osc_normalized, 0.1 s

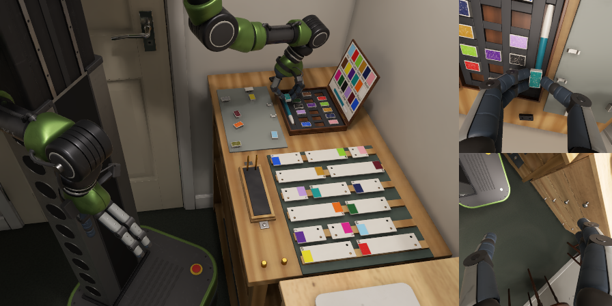R 179 -233 1024, 36 -4 -93, 93 -9 36, 126, tips 0 -75 146, 12 74 147, -12 74 147. L 318 536 875, 6 6 -100, -81 -58 -9, 16, tips 0 16 145, 12 -16 146, -12 -17 146. Base. Camera 536 -556 1708, -25 65 -71, 93 38 2

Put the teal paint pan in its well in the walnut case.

[0.002, 0.002, 0.000, 0.000, 0.000, 0.000, -1.00, 0.000, 0.000, 0.000, 0.000, 0.000, 0.000, 0.000, 0.000, 0.000, 0.058, 0.001, -0.002, -0.018, 0.034, -0.233, 0.98, 0.000, 0.000, 0.000, 0.000, 0.000, 0.000, 0.000, 0.000, 0.000, 0.000, 0.000, 0.000]
